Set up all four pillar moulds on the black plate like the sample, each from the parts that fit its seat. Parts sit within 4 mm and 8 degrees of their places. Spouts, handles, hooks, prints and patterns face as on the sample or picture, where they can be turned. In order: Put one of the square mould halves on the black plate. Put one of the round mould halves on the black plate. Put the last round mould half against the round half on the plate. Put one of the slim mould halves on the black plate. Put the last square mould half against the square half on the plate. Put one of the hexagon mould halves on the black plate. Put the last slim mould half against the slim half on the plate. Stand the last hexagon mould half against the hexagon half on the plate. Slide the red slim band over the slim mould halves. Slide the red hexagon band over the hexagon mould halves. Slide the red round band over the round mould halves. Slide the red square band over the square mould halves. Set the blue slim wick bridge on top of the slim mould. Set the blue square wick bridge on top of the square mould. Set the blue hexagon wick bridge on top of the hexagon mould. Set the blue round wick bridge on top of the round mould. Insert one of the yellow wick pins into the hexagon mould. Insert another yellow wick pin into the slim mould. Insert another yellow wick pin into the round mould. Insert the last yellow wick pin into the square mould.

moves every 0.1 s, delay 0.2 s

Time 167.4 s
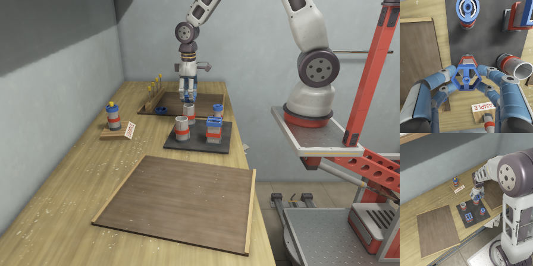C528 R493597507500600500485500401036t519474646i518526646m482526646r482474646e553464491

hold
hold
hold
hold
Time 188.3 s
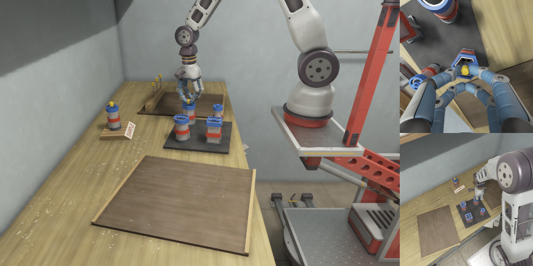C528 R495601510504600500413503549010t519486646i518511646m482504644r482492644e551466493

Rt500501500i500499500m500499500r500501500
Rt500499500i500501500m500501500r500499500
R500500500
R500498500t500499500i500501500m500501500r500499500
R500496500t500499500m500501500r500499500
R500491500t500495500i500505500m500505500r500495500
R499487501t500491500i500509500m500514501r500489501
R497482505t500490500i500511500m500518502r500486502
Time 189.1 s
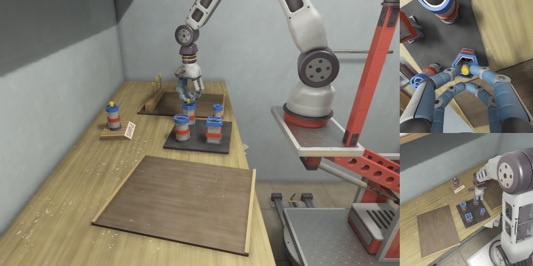C528 R495600510504600500413504549014t519484647i518514647m482506645r482490645e551465493

R493482512t500494500m500515502
R487488523t500498500m500509501r500493501
R481496534
R476502543m500502500r500498500
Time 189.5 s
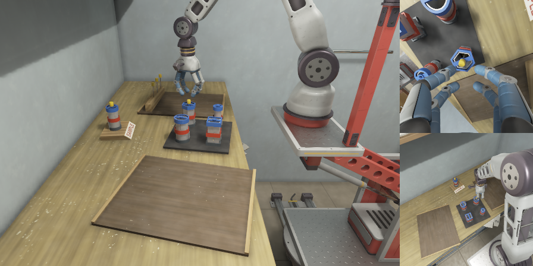C528 R493593513504600500413503549034t519474647i518524647m482522646r482477647e554463493

R474502547500500501500
R473503549m500501500
R473502549
R473503549500500501500
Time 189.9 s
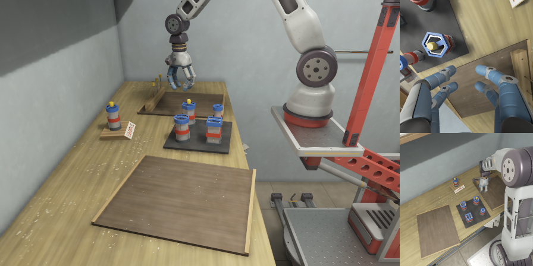C528 R483593530503600499413503549035t519474647i518525647m482525646r482475647e548469500

R473502548
R473502548
R472502548501500501500
R473502549
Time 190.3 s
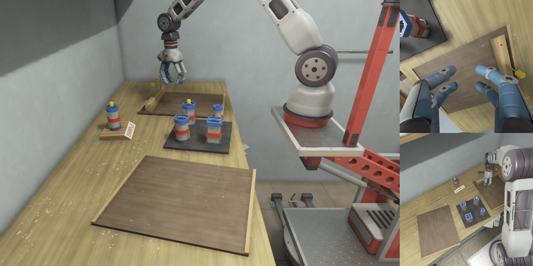C528 R472594550503600499413503549035t519474647i518525647m482525646r482475647e541478511

R473502549
R473503548500500501500
R474503546500501502500
R478502540
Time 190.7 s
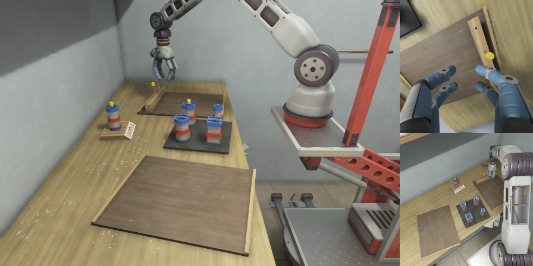C528 R461595570502600499413502549035t519474647i518525647m482525646r482475647e533491522

R482501532501500501500
R487501522
R492501514
R496500507
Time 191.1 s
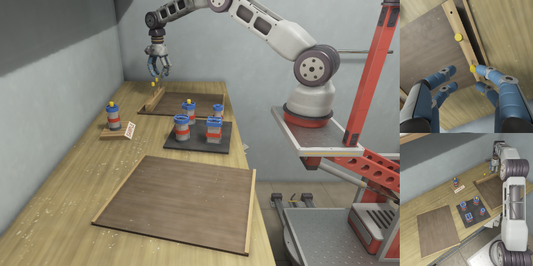C528 R453596585501600499413501549035t519474647i518525647m482525646r482475647e527506531

hold
R500499500
hold
hold
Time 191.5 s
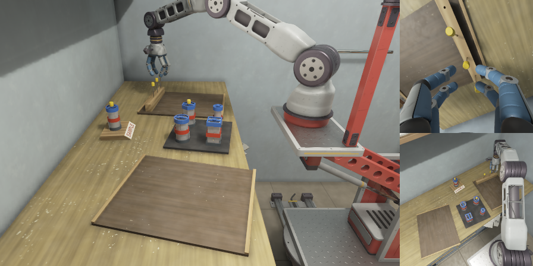C528 R451596588501600500413501549035t519474647i518525647m482525646r482475647e525511534

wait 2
R499508500t500504500i500496500m500497500r500504500
R499515500t500506500i500494500m500495500r500505500
R499518500r500505500
R500513500t500506500i500494500m500495500r500505500
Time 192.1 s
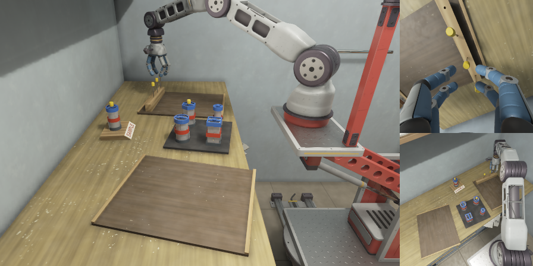C528 R451597587500600500413500549034t519475647i518525647m482525646r482475647e525511534

R500508500t500506500i500494500m500495500r500505500
R500503500t500506500i500494500m500495500r500505500
Rt500506500i500494500m500495500r500506500
Rt500506500i500494500m500495500r500506500
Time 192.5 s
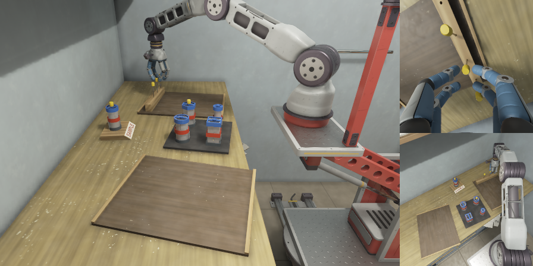C528 R451602587501600500413501549020t519482647i518518647m482519646r482481647e524514534

Rt500501500i500499500m500495500r500506500
Ri500499499m500495500
Rt500504498i500494498m500498499r500502499
Rt500509497i500489496m500494497r500507497
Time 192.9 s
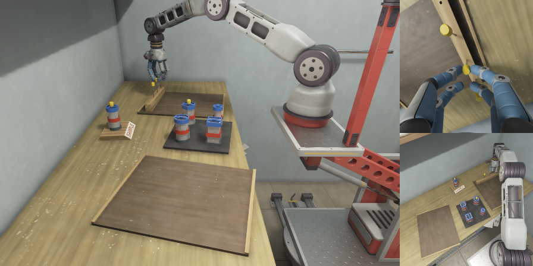C528 R451602587500600500413501549012t519487648i518515648m482514647r482488647e524514534

Rt500512495i500484494m500490495r500512494
Rt500513495i500482493m500488495r500513494
Ri500482492m500491496
R500497500r500508496
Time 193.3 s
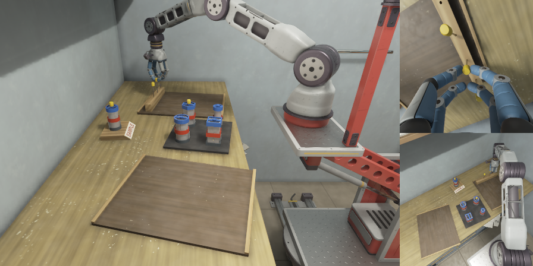C528 R451602587500600500413501549010t519488647i518514647m482508644r482494645e524514534

R500491500
R500479500
R501467499
R505463495
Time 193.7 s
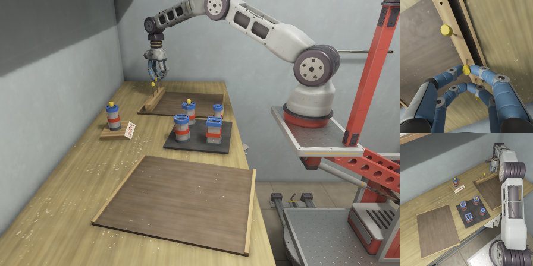C528 R451601587500600500413501549010t519488647i518514647m482507644r482495644e525513534

R511467487
R521478476
R530486466
R537491460
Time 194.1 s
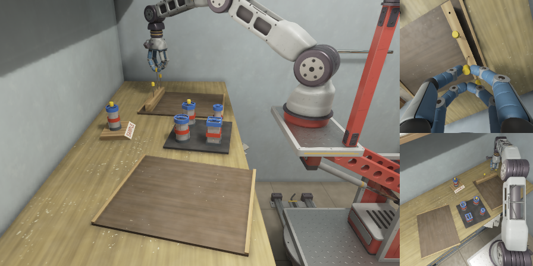C528 R453588585500600500413500549010t519488647i518513647m482507644r482495644e528505531

R539493457
R540493456
R540494456
R540493456
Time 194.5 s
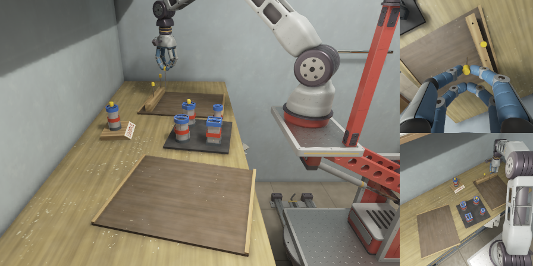C528 R466583570500600500413500549010t519488647i518513647m482507644r482495644e539484521

R539494456
R539493456
R540493456
R540493456
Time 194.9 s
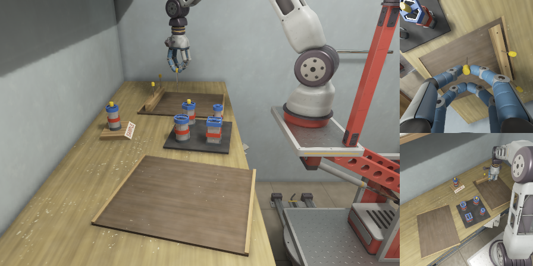C528 R482581553500600500413500549010t519488647i518513647m482507644r482495644e552469509

R539493456
R539493457
R539493456
R539494456
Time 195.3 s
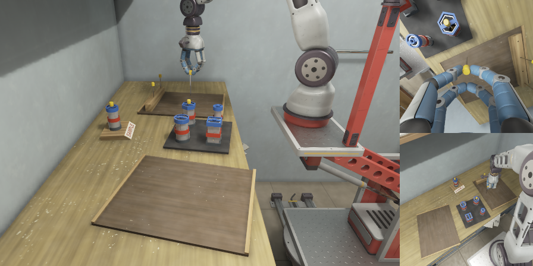C528 R498578535500600500413500549010t519488647i518513647m482507644r482495644e566459498

R539493457
R536494460
R531495465
R524497474
